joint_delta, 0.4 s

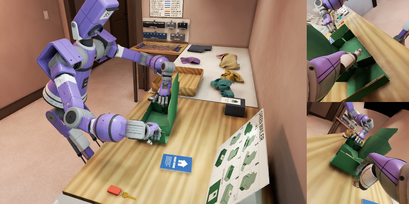R joints 67 35 -16 64 91 -90 -84, 556 -243 60, 11 27 -96, 8 96 28, 16, tips 15 31 124, 21 62 125, 4 62 125, -13 63 122. L joints 85 43 -61 95 82 -78 -42, 499 143 63, 0 23 -97, -7 97 23, 0, tips 64 -96 80, 23 -81 105, 5 -84 111, -13 -78 106. Torso joints 412. Base. Camera 843 -1032 701, -29 84 -46, 94 33 -1

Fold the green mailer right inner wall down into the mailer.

R501498494500489508499501t500501500i500500500m500501500r500500500 L501491488480489490503500t500500500i501499501m500500500r498500502 B500500500
